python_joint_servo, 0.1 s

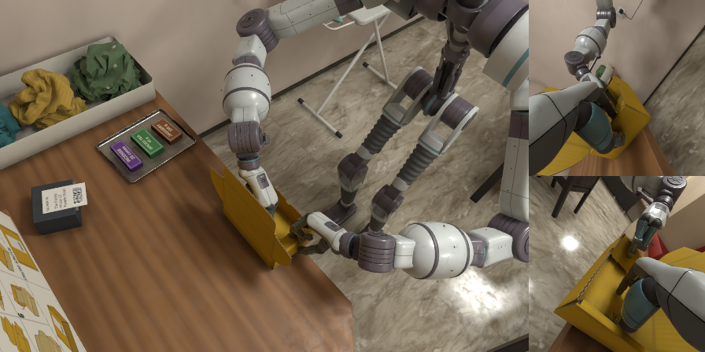R joints 66 39 -62 98 71 -53 -51, 695 -57 804, 31 0 -95, 0 100 0, 28, tips 21 25 153, 22 91 154, 9 55 93. L joints 41 36 -28 103 83 -60 -80, 663 99 837, 40 -30 -87, 13 95 -27, 12, tips 22 -36 152, 23 -83 154, 9 -54 89. Torso joints 495. Base. Camera 1148 366 1895, -43 -38 -82, -76 64 10
right.servo_j([1.146, 0.686, -1.079, 1.709, 1.241, -0.921, -0.897])
right.gripper.move(0.028)
right.move_thumb(0.021, 0.025, 0.153)
right.move_index(0.022, 0.091, 0.154)
right.move_middle(0.009, 0.055, 0.093)
left.servo_j([0.721, 0.630, -0.494, 1.792, 1.453, -1.048, -1.393])
left.gripper.move(0.012)
left.move_thumb(0.022, -0.036, 0.152)
left.move_index(0.023, -0.083, 0.154)
left.move_middle(0.009, -0.054, 0.089)
torso.move(0.495)
base.move(0.000, 0.000, 0.000)

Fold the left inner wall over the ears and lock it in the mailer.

right.servo_j([1.143, 0.686, -1.078, 1.705, 1.249, -0.917, -0.907])
right.gripper.move(0.029)
right.move_thumb(0.022, 0.024, 0.153)
right.move_index(0.022, 0.092, 0.155)
right.move_middle(0.009, 0.054, 0.092)
left.servo_j([0.717, 0.627, -0.484, 1.778, 1.489, -1.053, -1.429])
left.gripper.move(0.008)
left.move_thumb(0.022, -0.038, 0.152)
left.move_index(0.024, -0.078, 0.153)
left.move_middle(0.009, -0.054, 0.088)
